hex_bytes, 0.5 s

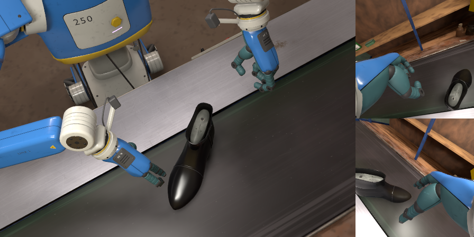R -130 954 297, 15 96 25, 72 7 -69, 92, tips 15 -7 125, 21 97 127, 4 102 126. L 114 832 446, -25 96 -14, -70 -8 71, 17, tips 17 -25 107, 17 -70 108, 6 -44 74. Camera 1150, -5 92 39, 100 6 0

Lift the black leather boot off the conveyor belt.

A0F9D9AE792FAA447A0BE8008008008008008008008008009B07F84FE7AFACC477E1F8087EA80180684280A80080680C
